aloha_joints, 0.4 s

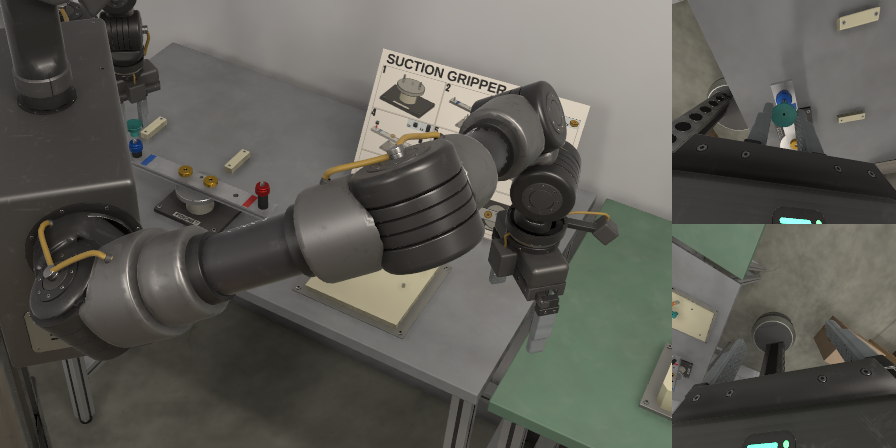R joints 126 25 -126 89 -72 32 148, 573 -268 418, 0 0 -100, 0 -100 0, 110. L joints 82 110 -112 121 -63 -12 -154, 170 589 155, 0 0 -100, 95 32 0, 31. Torso joints 941. Base. Camera 104 -1017 1311, 22 71 -67, 96 -26 3
[1.425, 1.921, -1.951, 2.114, -1.094, -0.212, -2.682, 0.28, 2.194, 0.442, -2.203, 1.549, -1.250, 0.564, 2.590, 1.00, 0.941, 0.000, 0.000, 0.000]

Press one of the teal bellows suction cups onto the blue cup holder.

[1.423, 1.913, -1.969, 2.105, -1.074, -0.217, -2.689, 0.22, 2.194, 0.441, -2.203, 1.548, -1.250, 0.564, 2.590, 1.00, 0.941, 0.000, 0.000, 0.000]
